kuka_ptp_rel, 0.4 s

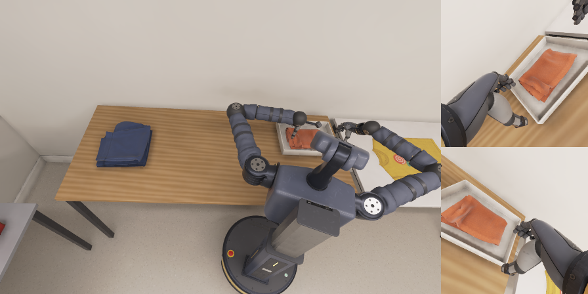R joints 113 52 -112 107 80 -52 42, 575 -194 181, -1 4 -100, 95 32 0, 80, tips 15 0 124, 21 94 125, 4 94 125, -12 95 122, -27 94 108. L joints 94 36 -86 118 59 -87 84, 511 73 181, 0 -4 -100, -100 -1 0, 80, tips 15 1 124, 21 -94 126, 4 -94 125, -13 -95 122, -27 -92 108. Torso joints 630. Base. Camera -466 258 1152, 58 14 -80, 33 -94 7

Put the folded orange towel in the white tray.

R: PTP_REL {A1 3.97, A2 7.95, A3 0.25, A4 11.06, A5 -4.40, A6 -7.19, A7 8.46}
R: GRIP(79.1)
L: PTP_REL {A1 1.49, A2 5.67, A3 2.33, A4 9.62, A5 3.22, A6 -4.22, A7 2.20}
L: GRIP(79.4)
